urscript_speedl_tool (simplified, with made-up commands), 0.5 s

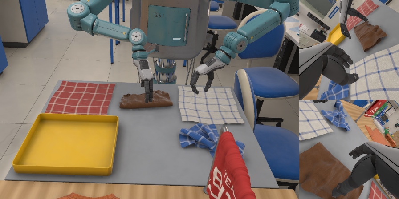R 13 622 972, 0 100 0, 25 0 -97, 96, tips 15 -12 123, 21 106 124, 4 107 125. L 236 582 946, -2 100 -10, 94 5 33, 30, tips 15 -24 124, 21 -69 125, 4 -69 125. Base. Camera 685, 3 56 83, 100 -5 0

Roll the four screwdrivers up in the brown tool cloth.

right: speedl(in_tool([0.001, -0.004, 0.030, -0.05, 0.01, 0.00]), a=5)
right: rq_move(0)
right: set_thumb([0.000, 0.000, 0.000])
right: set_index([0.000, 0.000, 0.000])
right: set_middle([0.000, 0.000, 0.000])
left: speedl(in_tool([0.000, 0.000, 0.000, 0.00, 0.00, 0.00]), a=5)
left: rq_move(176)
left: set_thumb([0.000, 0.000, 0.000])
left: set_index([0.000, 0.000, 0.000])
left: set_middle([0.000, 0.000, 0.000])
set_base([0.000, 0.000, 0.000])
